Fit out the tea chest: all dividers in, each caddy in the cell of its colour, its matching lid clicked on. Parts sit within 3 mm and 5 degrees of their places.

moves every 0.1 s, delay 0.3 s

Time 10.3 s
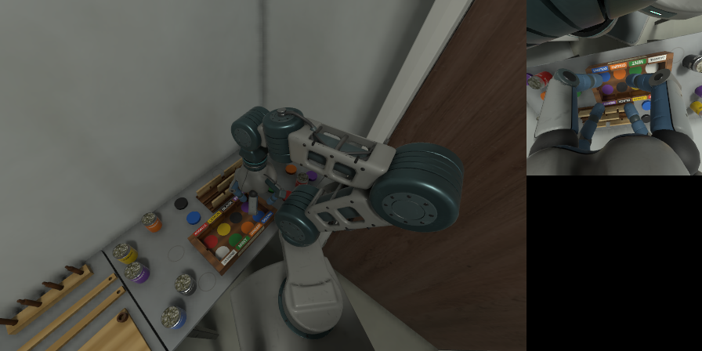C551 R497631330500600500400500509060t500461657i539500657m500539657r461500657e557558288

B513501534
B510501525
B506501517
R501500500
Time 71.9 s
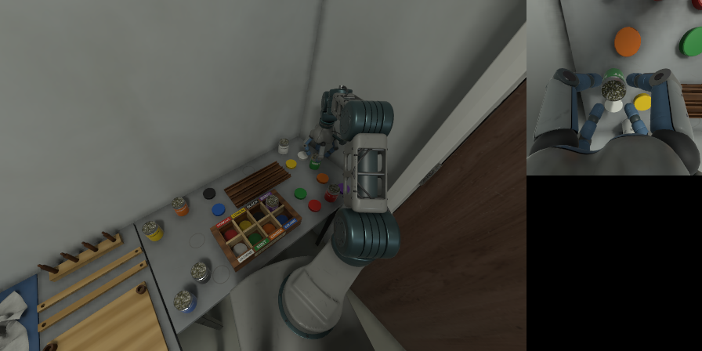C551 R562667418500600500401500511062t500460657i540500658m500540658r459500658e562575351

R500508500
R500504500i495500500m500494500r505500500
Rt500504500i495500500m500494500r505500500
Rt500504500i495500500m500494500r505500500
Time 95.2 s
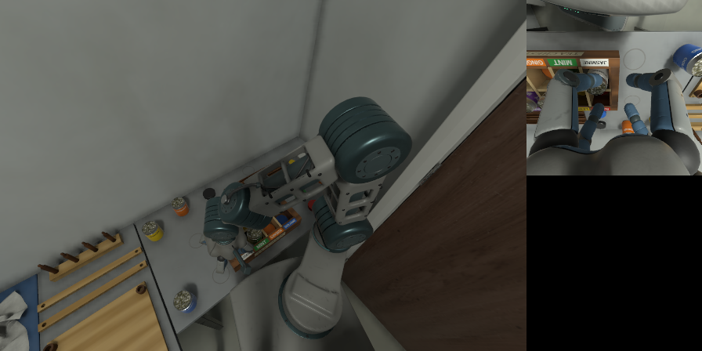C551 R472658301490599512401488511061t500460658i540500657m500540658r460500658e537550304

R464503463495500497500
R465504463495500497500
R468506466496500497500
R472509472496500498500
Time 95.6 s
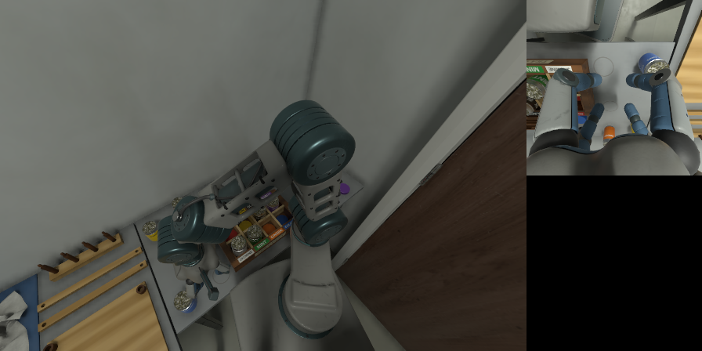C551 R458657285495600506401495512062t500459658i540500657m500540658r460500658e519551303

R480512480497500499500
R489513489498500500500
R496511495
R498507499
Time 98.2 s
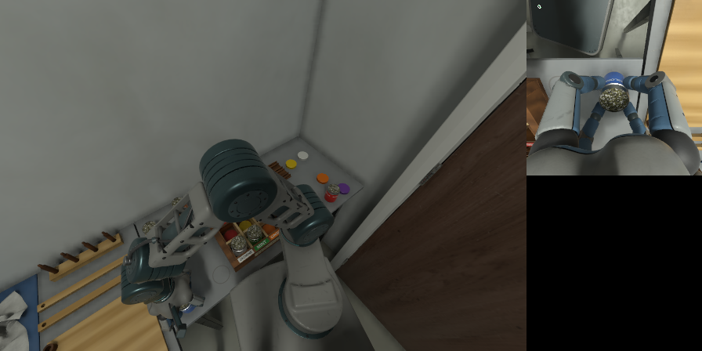C551 R444674269500600500401500512047t500467658i533500658m500533658r467500658e493561293

R519463517
R528466525
R534472531
R538478535
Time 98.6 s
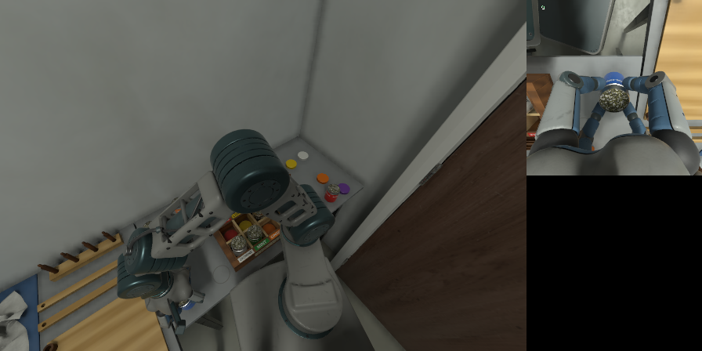C551 R446665271500600500401500512045t500468657i532500657m500532657r468500657e499557296

R540485537
R541489537
R541492537
R542495538
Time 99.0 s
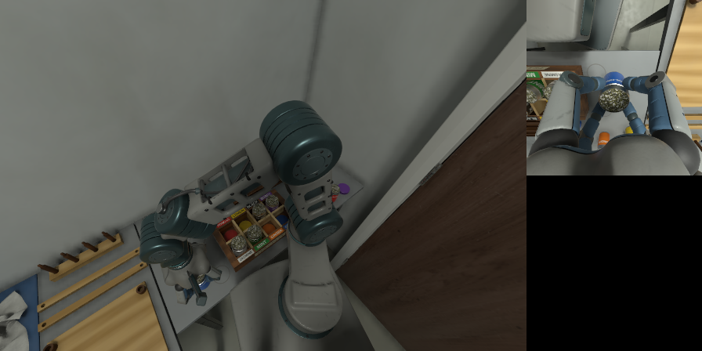C551 R459653283499600500401499512045t500468657i532500657m500532657r468500657e518551304

R542497538
R541497538
R541497538
R541497538e534500483
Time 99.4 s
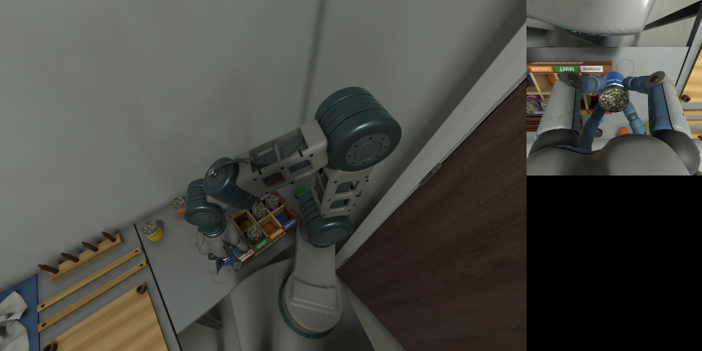C551 R476650299499600500401499512045t500468657i532500657m500532657r468500657e538549309

R542497538e528500480
R542497537e522500479
R541499538
R541502538
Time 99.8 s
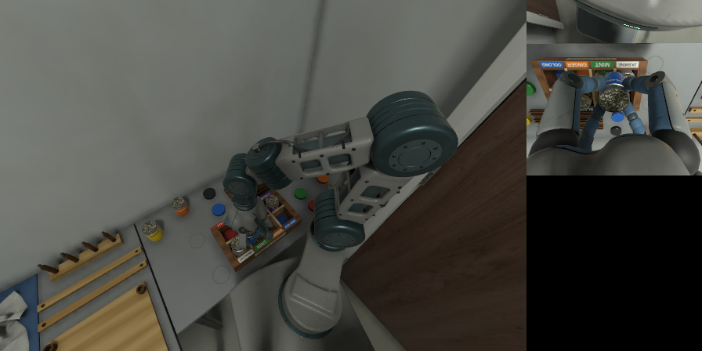C551 R493649316499600499401499512045t500468657i532500657m500532657r468500657e556549305

R538508536
R533516531
R523520522501500499500
R512520511
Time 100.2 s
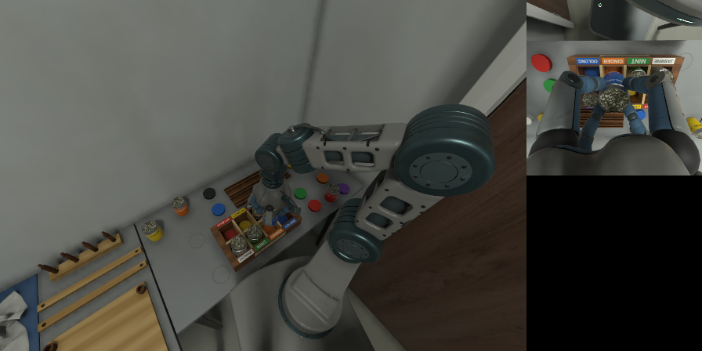C551 R510648332499600499401499512045t500468657i532500657m500532657r468500657e563549298

R503516504
R500510501
R500505500
hold
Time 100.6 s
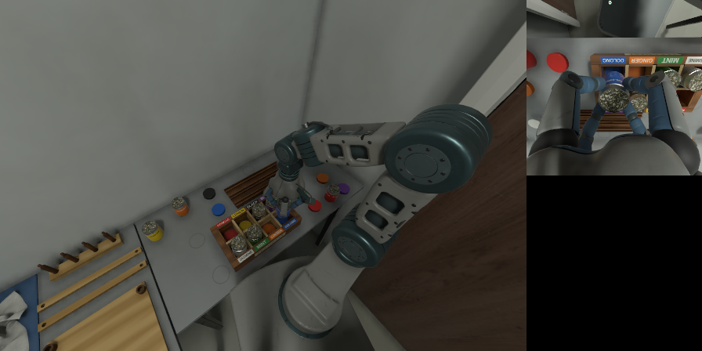C551 R520656342500600499401500512045t500468657i532500657m500532657r468500657e560549299

hold
hold
R500503499501500500500
R500508497
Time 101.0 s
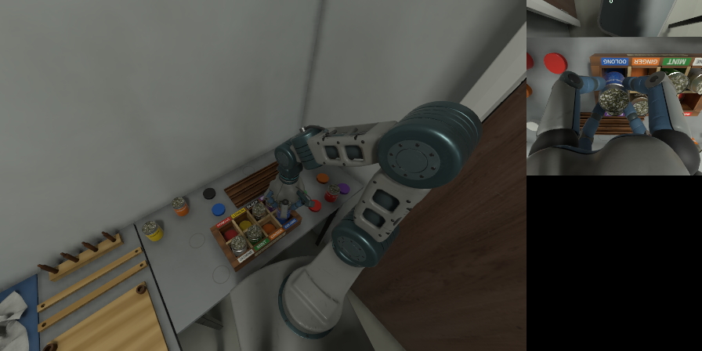C551 R520658342500600500401500512045t500468657i532500657m500532657r468500657e559549301

R500516498501500500500
R500522499
R500523500
R500521500
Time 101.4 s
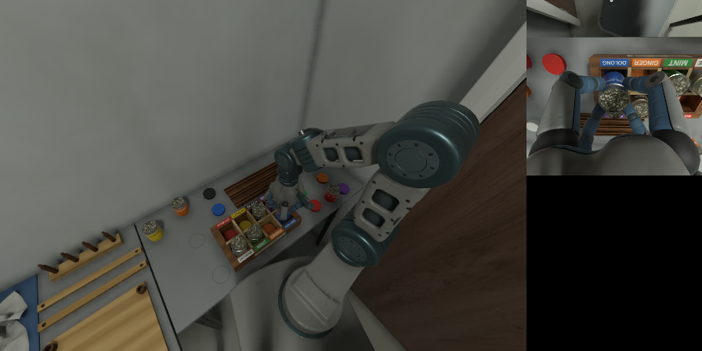C551 R520661342500600501401500512045t500468657i532500657m500532657r468500657e559549301

R500515500
R500509500t500511496i482500492m500481492r519500492
Rt500504499i494500498m500494498r506500498
Rt500499500i501500500m500501500r499500500e505506492
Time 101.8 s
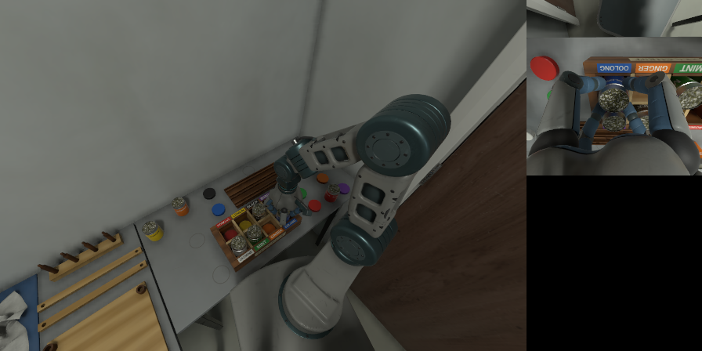C551 R520670342500600501401500512045t500468657i532500657m500532657r468500657e553550307

Rt500497500i503500500m500503500r497500500
Rt500495500i505500500m500505500r495500500
Rt500494500i507500500m500507500r494500500
Ri505500500m500505500
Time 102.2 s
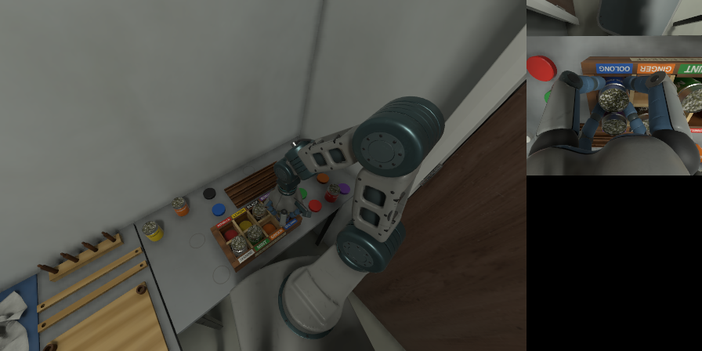C551 R520672342500600501401500512048t500466657i534500657m500534658r466500658e552551307

Rt500498500i504500500
R500496500i501500500r499500500
R500488500
R503479501
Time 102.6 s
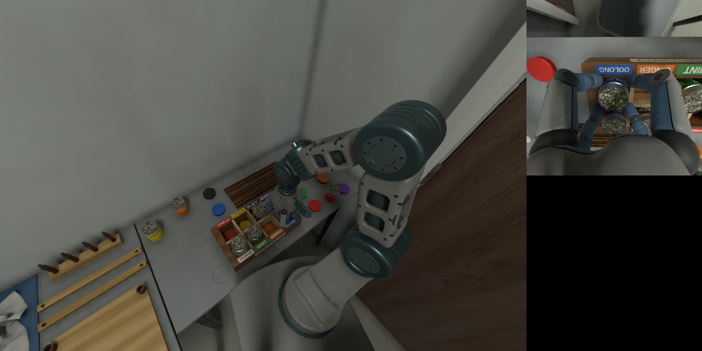C551 R520671342500600502401500512061t500460657i540500657m500540658r460500658e553552307

R507472504
R518472510
R532479517
R543489523
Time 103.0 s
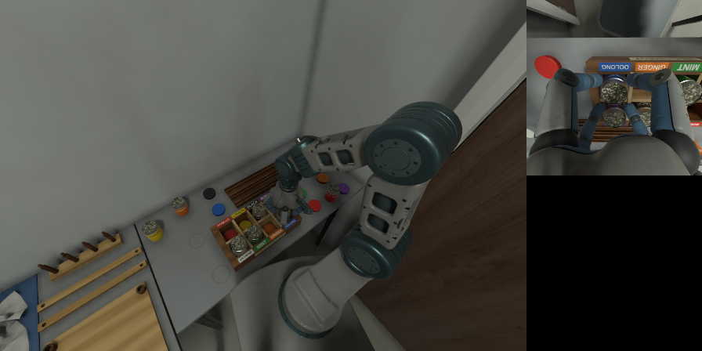C551 R521665342500600502401500512061t500460657i540500657m500540658r460500658e556551304

R548496526499500500500
R550501527
R551503527
R550504527500500499500
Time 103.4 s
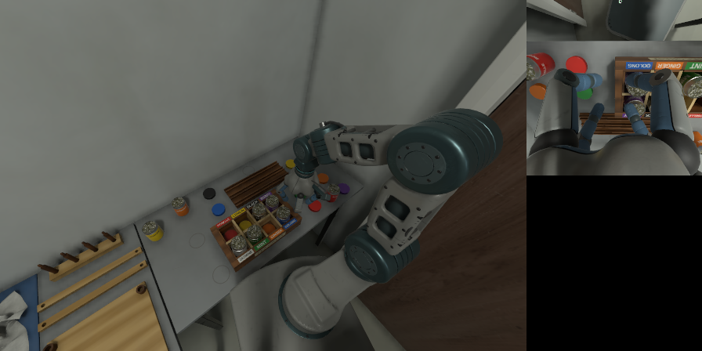C551 R534658350500600501401499512061t500460657i540500657m500540658r460500658e563549299

R550503527
R547504526
R544505523e514510517
R535507518
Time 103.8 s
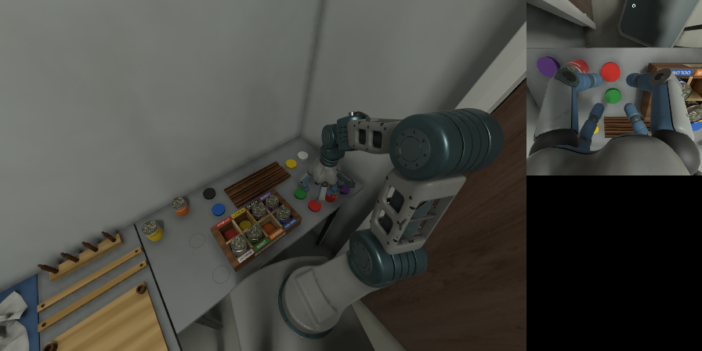C551 R555659362499600500401499512061t500460657i540500657m500540658r460500658e566551304

R524509512
R511510507
R504508503
R501504501
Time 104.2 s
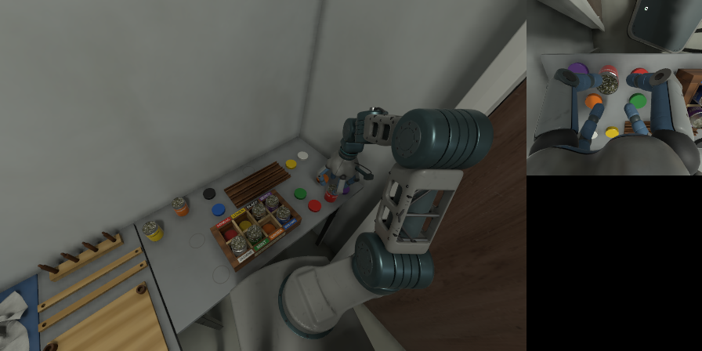C551 R572662371500600500401500512061t500460657i540500657m500540658r460500658e571555311

hold
hold
hold
R499505500
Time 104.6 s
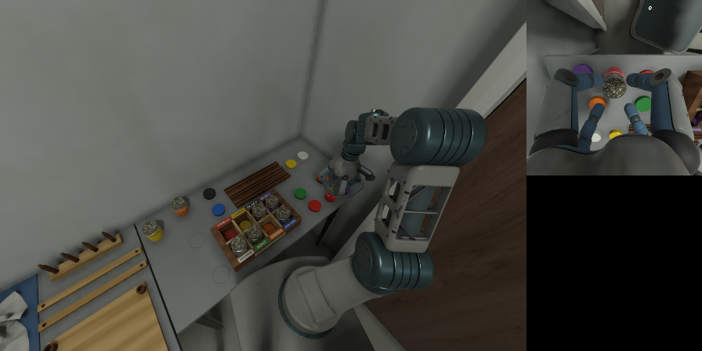C551 R574664372500600500401500512061t500460657i540500657m500540658r460500658e572556314

R499511500
R500516500
R500519500
R500517500
R500513500t500505500i495500500m500495500r505500500
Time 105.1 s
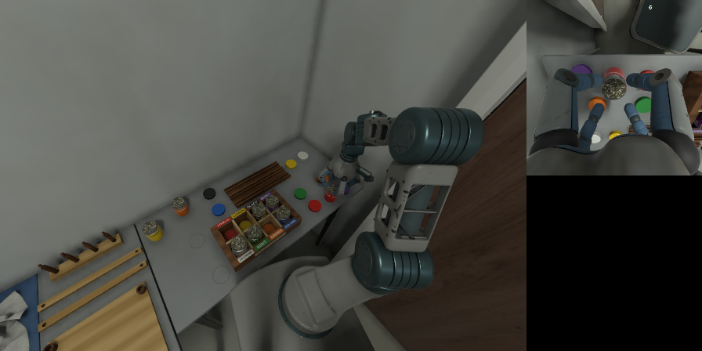C551 R573666372500600500401500512061t500460657i540500657m500540658r460500658e572557315

R500508500
R500504500t500505500m500495500r505500500
Rt500505500i495500500m500495500r505500500
R500500500t500505500i495500500m500495500r505500500
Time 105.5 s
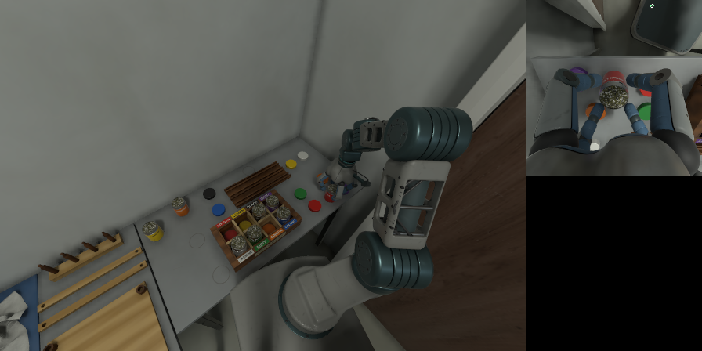C551 R574673372500600500401500512060t500461657i540500657m500540658r460500658e572559319

Rt500502500m500495500r505500500
Rt500503499i496500499m500495498r505500498
Rt500509497i487500495m500486495r514500495
R499496500t500515494i478500491m500477490r522500490
R499488500t500516493i475500489m500475489r525500489
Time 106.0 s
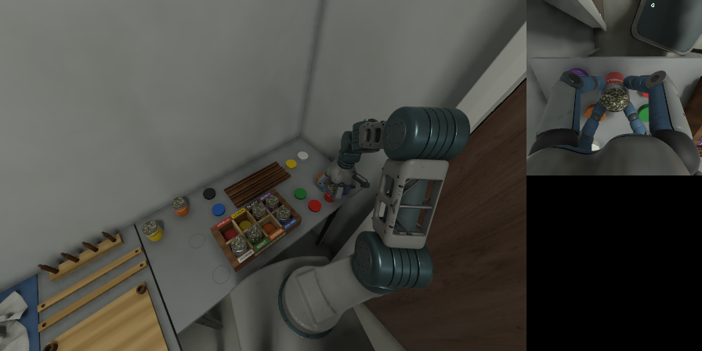C551 R574674372500600500401500512048t500467658i534500658m500534658r467500658e572559320

R496477498r524500489
R490467496
R480463491
R470464487
R461470483
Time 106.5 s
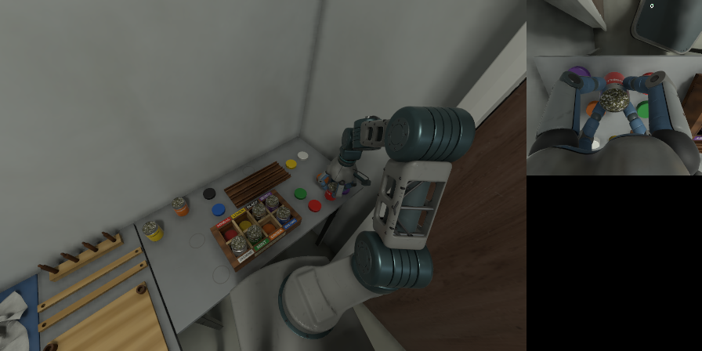C551 R573669372500600500401500512045t500468657i533500657m500533657r468500657e572557317

R455477481
R451484479
R450489478
R449493478
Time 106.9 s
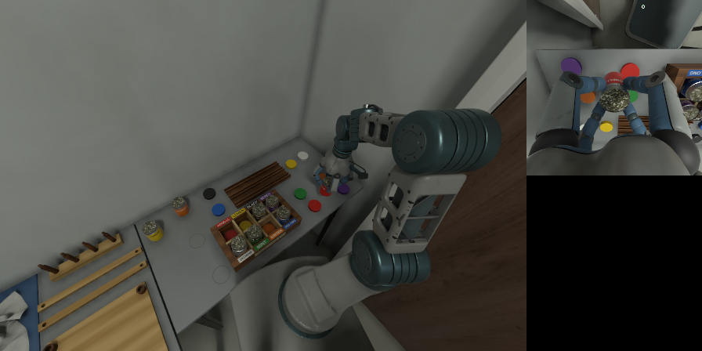C551 R562655367500600501401500512045t500468657i533500657m500533657r468500657e568552305

R449495479
R449497479
R449499478
R450501477
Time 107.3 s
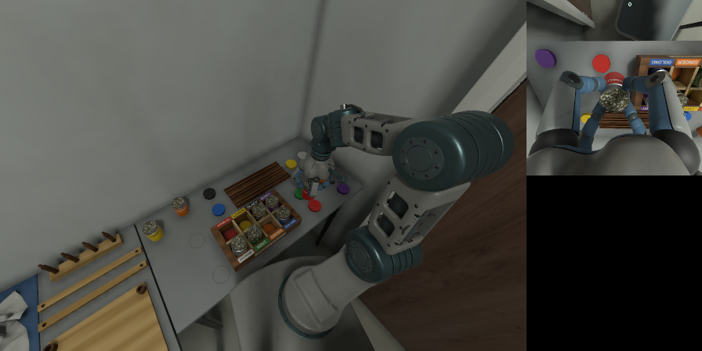C551 R542650357501600501401501512045t500468657i533500657m500533657r468500657e565549298

R449501478
R449501478
R449501479e480503510
R450501478
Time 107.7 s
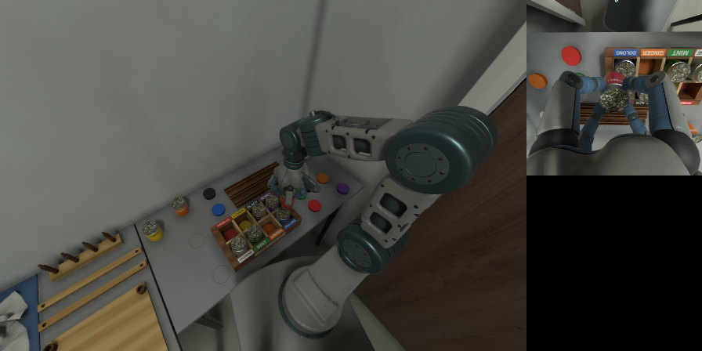C551 R521649348501600501401501512045t500468657i533500657m500533657r468500657e561549299

R451501477
R449501479
R449503479
R453506480
